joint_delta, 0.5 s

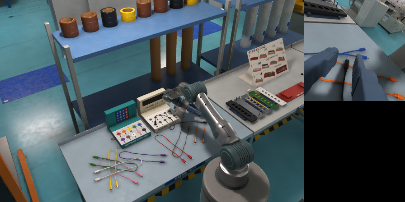R joints 8 66 67 -38 102 -42, 527 -225 76, -76 -50 -42, -62 76 20, 32. Torso joints 204. Base. Camera -483 817 1347, 65 -42 -63, -56 -82 -3

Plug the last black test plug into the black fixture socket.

R497513535472478533500 B500500500
